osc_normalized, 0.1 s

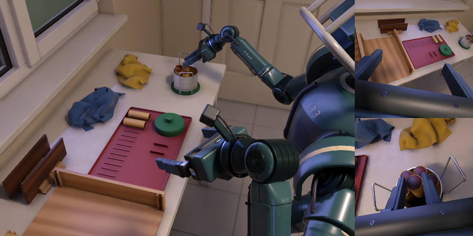R 576 -492 926, 76 14 -64, 18 -98 1, 29. L 347 259 1188, 75 -44 -50, -49 -87 4, 110. Base. Camera 202 749 1669, 25 -74 -62, -95 -32 0

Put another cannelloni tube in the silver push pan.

[0.000, 0.000, -0.028, 0.000, 0.000, 0.000, 0.64, 0.000, 0.000, 0.000, 0.000, 0.000, 0.000, -1.00, 0.000, 0.000, 0.000]
